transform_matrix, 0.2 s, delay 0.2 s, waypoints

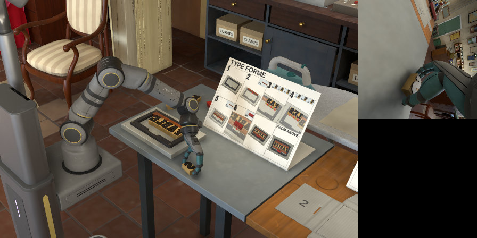R 299 -337 18, -36 7 -93, -21 -98 0, 63, tips 12 1 105, 17 77 105, 3 77 105. Base. Camera -646 -1231 1044, 60 60 -53, 71 -71 0
matrix: 0.908 -0.208 -0.365 0.299 -0.194 -0.978 0.074 -0.337 -0.372 0.004 -0.928 0.018; gripper: 0.063; thumb: 0.012 0.001 0.105; index: 0.017 0.077 0.105; middle: 0.003 0.077 0.105
base: 0.000 0.000 0.000

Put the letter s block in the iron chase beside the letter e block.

matrix: 0.908 -0.207 -0.365 0.298 -0.192 -0.978 0.077 -0.337 -0.373 0.000 -0.928 0.018; gripper: 0.055; thumb: 0.012 0.004 0.105; index: 0.017 0.072 0.105; middle: 0.003 0.072 0.105
